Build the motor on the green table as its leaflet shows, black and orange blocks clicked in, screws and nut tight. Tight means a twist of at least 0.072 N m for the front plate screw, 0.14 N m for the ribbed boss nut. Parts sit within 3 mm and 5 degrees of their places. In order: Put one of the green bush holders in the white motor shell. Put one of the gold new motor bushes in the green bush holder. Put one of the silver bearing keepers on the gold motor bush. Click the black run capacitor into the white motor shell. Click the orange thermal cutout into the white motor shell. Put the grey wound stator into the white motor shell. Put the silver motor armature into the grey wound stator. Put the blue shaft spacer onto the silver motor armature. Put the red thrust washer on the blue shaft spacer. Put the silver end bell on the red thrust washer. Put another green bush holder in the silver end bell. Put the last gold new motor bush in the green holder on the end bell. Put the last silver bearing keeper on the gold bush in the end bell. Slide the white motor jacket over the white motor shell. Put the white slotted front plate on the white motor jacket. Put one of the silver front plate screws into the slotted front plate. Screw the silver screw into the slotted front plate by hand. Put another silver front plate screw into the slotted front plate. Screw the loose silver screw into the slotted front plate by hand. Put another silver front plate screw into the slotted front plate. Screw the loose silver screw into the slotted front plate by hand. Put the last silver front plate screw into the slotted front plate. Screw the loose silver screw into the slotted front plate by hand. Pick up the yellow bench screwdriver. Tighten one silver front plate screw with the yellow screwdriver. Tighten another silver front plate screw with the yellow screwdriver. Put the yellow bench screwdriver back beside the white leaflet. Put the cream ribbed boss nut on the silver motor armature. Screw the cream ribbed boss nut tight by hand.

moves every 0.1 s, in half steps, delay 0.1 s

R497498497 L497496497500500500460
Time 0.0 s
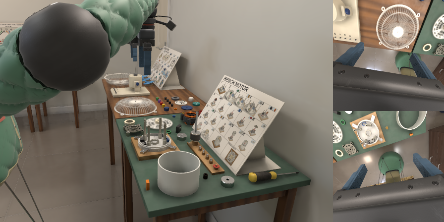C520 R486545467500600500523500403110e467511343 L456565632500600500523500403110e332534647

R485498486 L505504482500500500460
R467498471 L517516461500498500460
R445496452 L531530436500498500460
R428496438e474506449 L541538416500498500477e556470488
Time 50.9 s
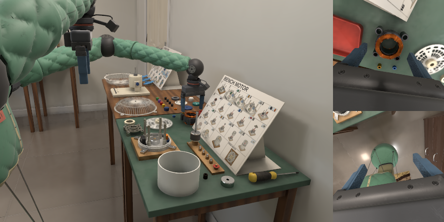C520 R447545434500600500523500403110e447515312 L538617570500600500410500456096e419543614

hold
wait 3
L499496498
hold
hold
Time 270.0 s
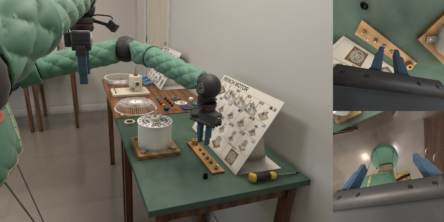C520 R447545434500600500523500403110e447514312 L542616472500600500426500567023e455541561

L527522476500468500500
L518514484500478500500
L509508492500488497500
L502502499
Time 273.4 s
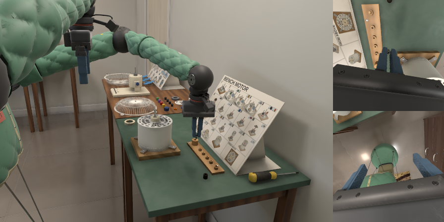C520 R447545434500600500523500403110e447514312 L531605474500600500401500487008e447527569

L452476518500460500500e483480520
L452474518500460500500e483480520
L450474519500460500500e482478521
L449474518498460501500e480478520
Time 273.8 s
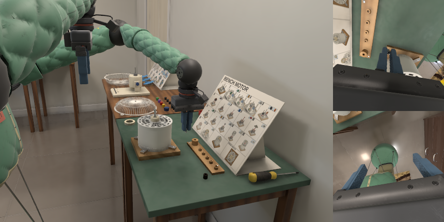C520 R447545434500600500523500403110e447515312 L521600477501600500409500459008e442520575

L451476516498460501500
L451480516500460500500
L449482518501460502500
L449484521501462502500e479480518
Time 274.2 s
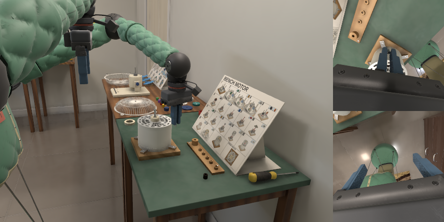C520 R447545434500600500523500403110e447515312 L511596480501600500424501434008e436514580

L448488519498460501500e477478520
L448490519500460500500
L448492519500460500500
L448494519500462500500
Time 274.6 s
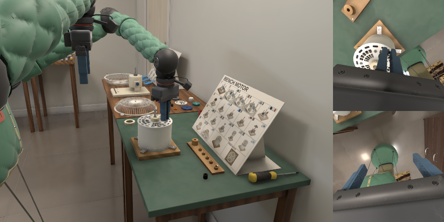C520 R447545434500600500523500403110e447515312 L501595484500600500446500416008e429508585

L448496519498462501500e479486518
L453498517498464501500e482486513
L459498514500470500500
L471498509500478500500
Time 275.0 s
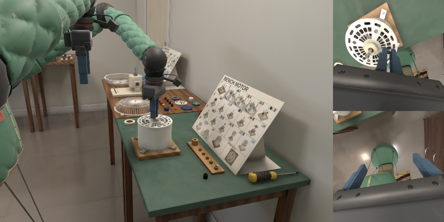C520 R447545434500600500523500403110e447515312 L491594487500600500471500404008e424503590

L481496506500488500500
hold
hold
hold
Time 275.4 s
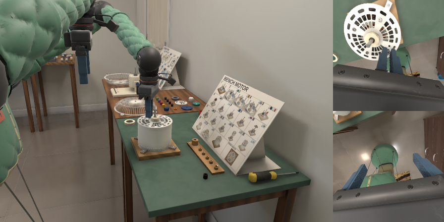C520 R447545434500600500523500403110e447515312 L488594488500600500478500402008e422503590

L497514500500498500500
L496528498
L496530498
L497520500
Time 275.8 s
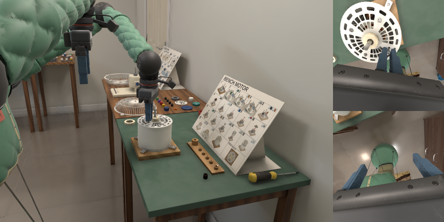C520 R447545434500600500523500403110e447515312 L488599488500600500479500402008e424505590

L498514501e512510492
L497512503
hold
L497500503
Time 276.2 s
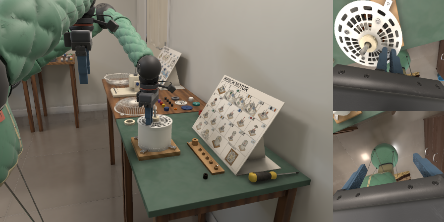C520 R447545434500600500523500403110e447515312 L488602488500600500479500402008e425505590

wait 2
L497500503500542500500
L497500503500586500500e516542512
L497500503500606500500
L497500503500606500500e516544510
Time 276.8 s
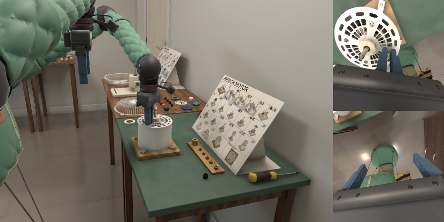C520 R447545434500600500523500403110e447515312 L488602488500600500444500417008e426511593

L497500503500606500500
L497500503502608499500e516546510
L497500503502608499500e515542508
L497500503500608500500
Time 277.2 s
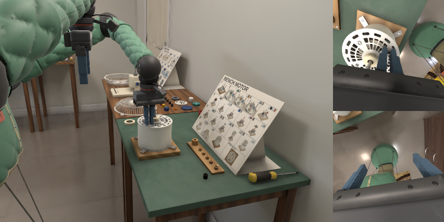C520 R447545434500600500523500403110e447515312 L488602488500600500402500479008e427518595

L498500504500606500500e514540507
L498498504500606500500
L498498504502606499500e513534502
L498498504502608499500
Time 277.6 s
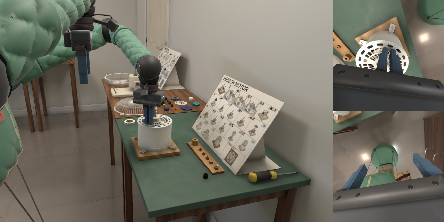C520 R447545434500600500523500403110e447515312 L488602488500600500415500552008e429525598

L500498503500608500500e513536502
L500498503500606500500e511530501
L500498503500606500500
L500498503500608497500e510532502
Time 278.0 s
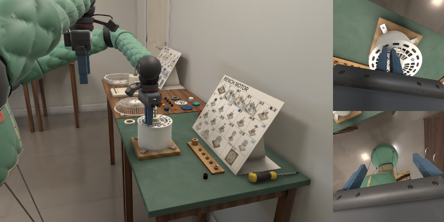C520 R447545434500600500523500403110e447515312 L488602488500600500474500597008e430530599

L500498503499606498500
L500498503499606498500e508530501
L498498501500606500500
L498498501502598499500e508526501
